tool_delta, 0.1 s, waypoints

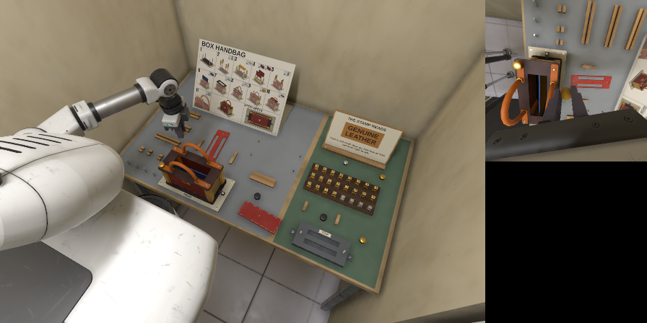R -249 802 650, 0 100 1, 12 -1 99, 19. Base. Camera 1007, -4 84 54, 100 4 0

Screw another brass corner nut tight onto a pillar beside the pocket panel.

R517490496500501480482 B499500500
